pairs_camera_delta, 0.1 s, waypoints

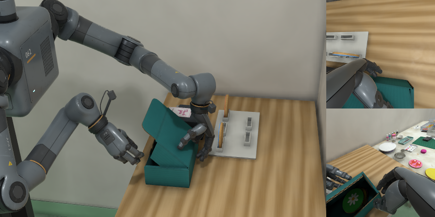R -83 132 1530, 53 40 74, 40 66 -64, 22, tips 17 27 124, 25 66 125, 6 67 125, -13 40 67. L 91 136 1586, -55 83 7, -66 -38 -65, 85, tips 17 4 123, 28 -97 125, 6 -98 124, -13 -40 66. Base. Camera 1781, -4 -87 -50

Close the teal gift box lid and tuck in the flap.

R: position x=-22 y=-29 z=+2 rotation rx=-6.3 ry=-11.8 rz=-0.4 grip=-1 thumb thumb_x=+0 thumb_y=+0 thumb_z=+0 index index_x=+0 index_y=+1 index_z=-1 middle middle_x=+0 middle_y=+0 middle_z=+0 ring ring_x=+0 ring_y=+0 ring_z=-1 | L: position x=+1 y=+0 z=+0 rotation rx=+0.0 ry=+0.2 rz=+0.4 grip=-2 thumb thumb_x=-1 thumb_y=-2 thumb_z=+1 index index_x=+0 index_y=+1 index_z=+0 middle middle_x=+0 middle_y=-1 middle_z=+0 ring ring_x=+0 ring_y=+0 ring_z=+0
